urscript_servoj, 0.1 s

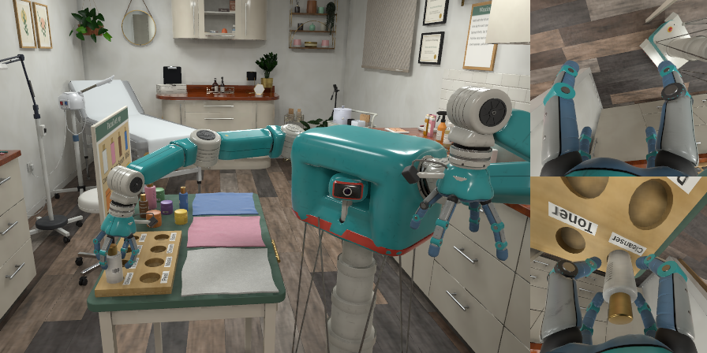R joints 90 35 -92 38 101 -70 -15, 683 -279 898, 22 -3 -98, 79 59 16, 66, tips 0 -40 123, 39 0 123, 0 39 123, -39 0 123. L joints 77 94 -41 102 -69 115 -56, 374 443 1135, 0 -1 -100, 0 -100 1, 126, tips 0 73 123, 73 0 123, 0 -73 123, -73 0 123. Torso joints 399. Base. Camera 1033 704 1426, -64 -72 -29, -75 66 2
servoj([1.5764, 0.6049, -1.6028, 0.6556, 1.7604, -1.2202, -0.2682]) # right
rq_move(122) # right
set_thumb([0.000, -0.040, 0.123]) # right
set_index([0.039, 0.000, 0.123]) # right
set_middle([0.000, 0.039, 0.123]) # right
set_ring([-0.039, 0.000, 0.123]) # right
servoj([1.3401, 1.6403, -0.7143, 1.7733, -1.2005, 2.0113, -0.9793]) # left
rq_move(0) # left
set_thumb([0.000, 0.073, 0.123]) # left
set_index([0.073, 0.000, 0.123]) # left
set_middle([0.000, -0.073, 0.123]) # left
set_ring([-0.073, 0.000, 0.123]) # left
set_torso([0.399])
set_base([0.000, 0.000, 0.0000])

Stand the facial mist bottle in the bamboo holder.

servoj([1.6144, 0.6533, -1.5924, 0.7335, 1.7536, -1.2560, -0.2306]) # right
set_index([0.040, 0.000, 0.123]) # right
set_base([0.000, 0.000, 0.0002])
